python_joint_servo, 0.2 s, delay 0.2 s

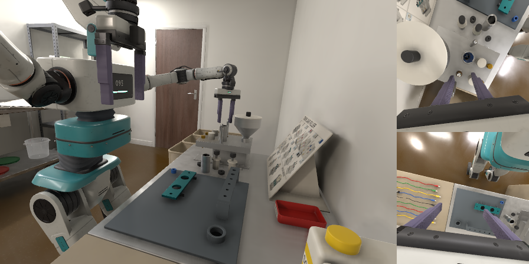R joints 144 55 -105 112 129 -106 58, 331 -253 347, 0 0 -100, 0 100 0, 128. L joints 110 53 -102 76 -79 97 -41, 523 379 200, -1 -1 -100, -89 -46 1, 52. Torso joints 353. Base. Camera 618 -711 394, -21 95 -24, 97 22 6
right.servo_j([2.511, 0.968, -1.834, 1.951, 2.256, -1.859, 1.015])
right.gripper.move(0.128)
left.servo_j([1.914, 0.924, -1.782, 1.324, -1.374, 1.688, -0.708])
left.gripper.move(0.052)
torso.move(0.353)
base.move(0.000, 0.000, 0.000)

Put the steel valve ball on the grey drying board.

left.servo_j([1.800, 0.941, -1.806, 1.309, -1.427, 1.562, -0.694])
